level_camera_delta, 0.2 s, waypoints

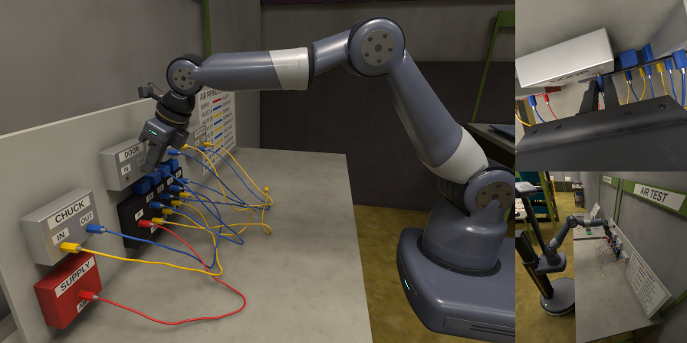R -236 236 635, -47 88 11, 22 -1 98, 13. Base. Camera 458, 0 37 93, 100 0 0

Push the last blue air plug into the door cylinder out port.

R491500502500500502488 B500500500
